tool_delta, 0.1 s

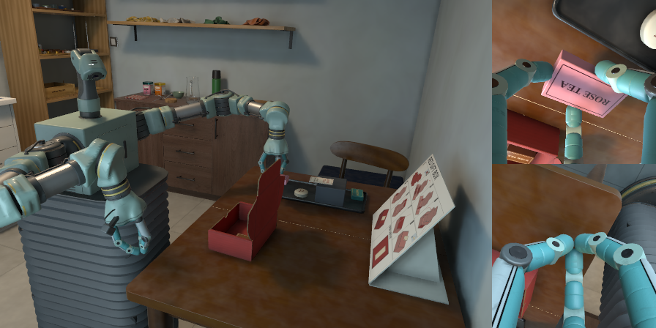R -238 498 754, 25 97 7, -80 17 57, 3, tips 0 -9 146, 8 4 147, -8 5 146. L 128 510 1294, 1 100 1, 78 -1 62, 49, tips 0 31 146, 26 -16 146, -32 -18 146. Base. Camera 620, 1 34 94, 100 -4 0

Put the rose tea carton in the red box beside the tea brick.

R500500500500500500501i500500500m500500500 L467437500501500501485t500493498i494504498m509508497 B500500500
